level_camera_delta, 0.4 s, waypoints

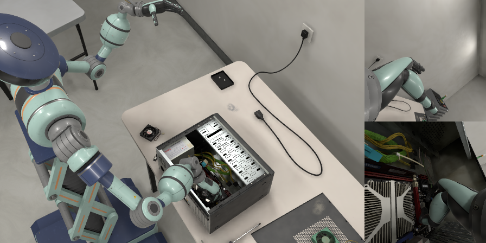R 47 1673 851, -14 94 -32, 98 9 -17, 11, tips 17 29 107, 18 64 108, 6 45 65, -10 42 57. L -102 1124 1408, 52 -2 -85, -84 15 -52, 96, tips 15 12 123, 21 -106 124, 4 -106 125, -13 -107 122. Camera 2438, -3 79 61, 100 4 0

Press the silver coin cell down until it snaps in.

R501479500500500500501t500500500i499501500m500499506r500499506 L500500500
